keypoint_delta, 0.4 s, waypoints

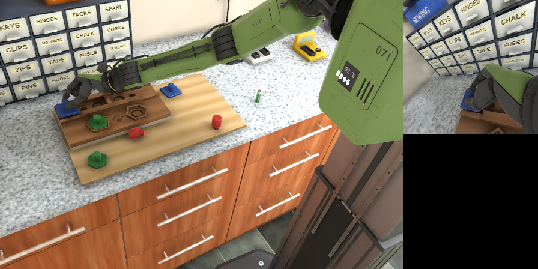R -336 730 815, -66 58 -47, -53 8 85, 7, tips 15 32 124, 15 64 125, 6 45 62, -10 43 55. Base. Camera 1722, 6 71 70, 100 -8 0

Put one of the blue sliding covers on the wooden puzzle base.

R500510501496500506504499493t501510497i501491497m500500501r500499501 B500500500
